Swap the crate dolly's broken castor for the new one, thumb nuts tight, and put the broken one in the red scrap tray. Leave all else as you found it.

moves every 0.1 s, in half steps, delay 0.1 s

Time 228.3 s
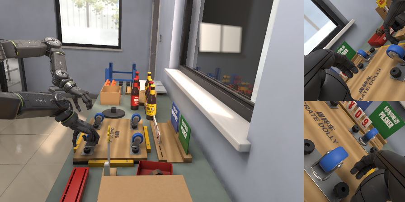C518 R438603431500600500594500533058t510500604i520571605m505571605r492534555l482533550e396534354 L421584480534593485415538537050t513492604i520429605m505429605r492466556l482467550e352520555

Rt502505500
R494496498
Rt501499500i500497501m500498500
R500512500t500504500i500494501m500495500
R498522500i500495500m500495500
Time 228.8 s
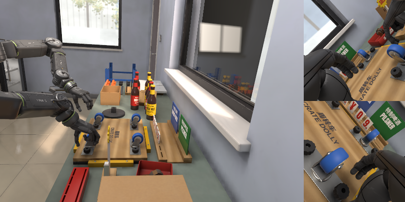C518 R438602431500600500594500535050t513507605i520570605m505570605r492534555l482533550e396533353 L421584480534593485415538537050t513492604i520429605m505429605r492466556l482467550e352520555

R496532500i500495500m500495500
R496534500t500504500i500495500m500495500
R498528498t500504500i500495500m500495500
R498520498t500504500i500494500m500495500
Rt500504500i500494500m500495500
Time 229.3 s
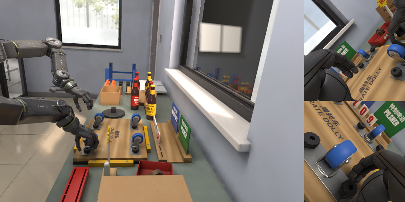C518 R438608431500600500594500535036t513513605i519561606m505562605r492534555l482533550e396537354 L421584480534593485415538537050t513492604i520429605m505429605r492466556l482467550e352520555

Rt500505500i500494500m500495500
Rt500505500i500494500m500495500
Rt500505500i500499500m500494500
Rt500505500m500499500
Rt500505500i500500499
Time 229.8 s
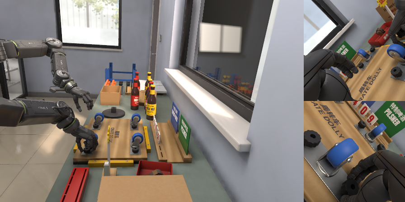C518 R438609431500600500594500535024t513520605i520557606m505556606r492534555l482533550e396538355 L421584480534593485415538537050t513492604i520429605m505429605r492466556l482467550e352520555

Rt500501500i500497499m500498499
Rt501513496i499490497m500490496r500500499l500500499
Rt503527490i498483495m499483493r500500497l500500498
Rt504534484i497480493m499480491l501500498
Rt504532485i497482493m499482491l501500498
Rt505533484r500500498l501501498
Rt506535482i498480492m501480490r500500498
Ri498480492r500500498l500500498
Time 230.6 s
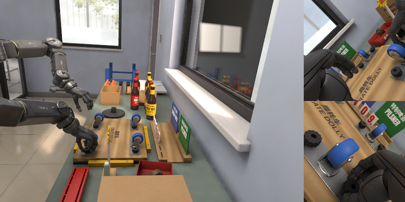C518 R438609431500600500594500535018t511524604i519554605m503554605r492534552l483533547e396538355 L421584480534593485415538537050t513492604i520429605m505429605r492466556l482467550e352520555

Rr500500498l500500498
Ri494480492m505485492r500500498
hold
Rt504534482i494479491r500501498l500501498
R498498504500500500500
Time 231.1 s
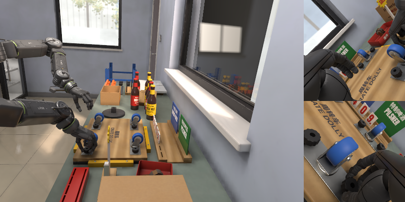C518 R438609430500600500594500534016t514525604i523555606m502552605r492534549l482533545e396538354 L421584480534593485415538537050t513492604i520429605m505429605r492466556l482467550e352520555

hold
hold
R498498504500504500500i493477490r499501499l500501499
R498498504500510500500
R498498504502514500500
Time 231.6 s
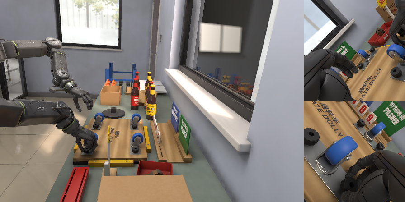C518 R438609430500600499594500534016t514524604i522555606m503552605r492535548l482534543e396538355 L421584480534593485415538537050t513492604i520429605m505429605r492466556l482467550e352520555

R496498502502514502500t502535482i501477491m501485492
R496498502502512502500
R496498502500512500500
R496498504500512500500
R496498504500512500500t502535482m500485493r500501500
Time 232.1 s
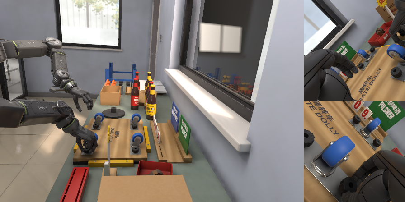C518 R438609430500600500597500525017t513524604i514555605m505552605r491536547l482535543e396539355 L421584480534593485415538537050t513492604i520429605m505429605r492466556l482467550e352520555

R496498504500512500500e505498512
R496498504502512500500
R496498504502512500500
R496498504500512500500
R496498504500512502500
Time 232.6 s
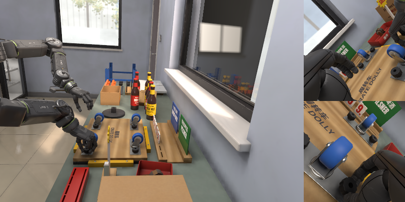C518 R438609430500600500599500516017t510524604i515555605m506552605r491536547l482535543e397539357 L421584480534593485415538537050t513492604i520429605m505429605r492466556l482467550e352520555

R496498504500512502500
R496498502502512502500
R496498502500512500500
R496498502500512500500
R496498502500512500500
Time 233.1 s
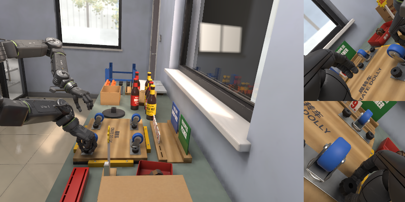C518 R438609430500600500600500508016t508525603i515555605m506552605r491536547l482535543e397540358 L421584480534593485415538537050t513492604i520429605m505429605r492466556l482467550e352520555

Rt509534483m498484492
hold
R496498502
R496498502500502500500
hold
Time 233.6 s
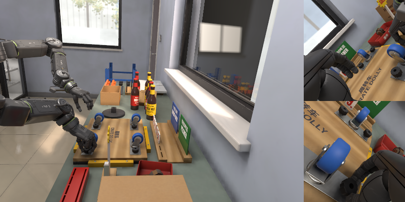C518 R438609430500600500600500503016t506525603i514555605m505552605r491536547l482535543e397541360 L421584480534593485415538537050t513492604i520429605m505429605r492466556l482467550e352520555

Rt512534483i502478491
hold
R496498500500504502500
R496498500500506502500
R496498500500508500500
R496498500500510500500
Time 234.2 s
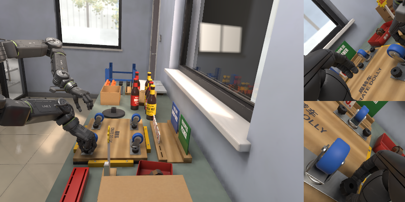C518 R438609430500600500600500500015t506525603i514555605m505552605r491536547l482535543e397541360 L421584480534593485415538537050t513492604i520429605m505429605r492466556l482467550e352520555

R496498502500512500500e505494510
R496498502500512500500t513534483i502478490m499484492
hold
Re505492508
Rt514534482i503477490m501488493
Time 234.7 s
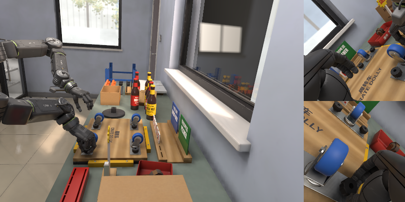C518 R438610430500600499600500494014t506525603i514554605m503550604r491536547l482535543e398541362 L421584480534593485415538537050t513492604i520429605m505429605r492466556l482467550e352520555

hold
hold
Ri500478491m499488493
Rt510528488i500482493m499490495
Rt504511497i500493498m500496498
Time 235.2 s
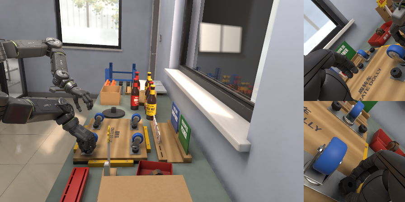C518 R438610430500600499600500493012t509526603i518555605m504547603r491536547l482535543e398540362 L421584480534593485415538537050t513492604i520429605m505429605r492466556l482467550e352520555

Rt499499500i499500500m501504502
Rt499499500i498501500m501505502
Rt499498500i499501500m501505501
Rt500498500i499502500
Rt501495500i499505500m501507500r500500501l500500501
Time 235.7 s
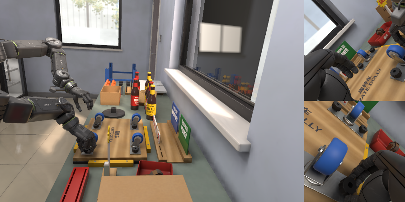C518 R438609431500600499600500493019t508523603i518557606m505551604r491536547l482535543e398540362 L421584480534593485415538537050t513492604i520429605m505429605r492466556l482467550e352520555

R498498500t503489500i500511499m500515500r500498503l500499503
Rt504485501i501514500m500522500r500497504l501497503
Rt503489501i502510500m500514501r500499504l500499503
Ri502504500m500506500r500500503
Rt501499500m500499500r500500503l500500502
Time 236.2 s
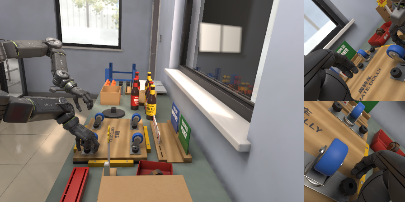C518 R438609431500600499600500493051t511508604i519571606m505572605r491534551l482533546e398540362 L421584480534593485415538537050t513492604i520429605m505429605r492466556l482467550e352520555

R498496498
R498482500502490500500
R498466500502478500500r500500502l500500501
R498462500500452500500l501500501
R498470500500426500500l501500501e489464453
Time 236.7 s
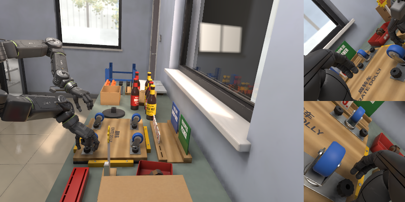C518 R438606431500600500600500500050t512508604i520571605m505571605r492534554l482533548e398538361 L421584480534593485415538537050t513492604i520429605m505429605r492466556l482467550e352520555

R498478502500406500500l501500501e487458449
R498482500500400500500l500500501e487456455
R498486502502422500500l500500501
R500490500
hold
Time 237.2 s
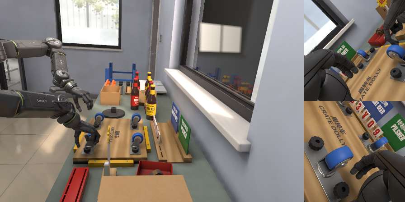C518 R438603431500600499584501555050t512508604i520571605m505571605r492534555l482533549e396531352 L421584480534593485415538537050t513492604i520429605m505429605r492466556l482467550e352520555

hold
hold
hold
R484476467507500488500
R470452432517500477500
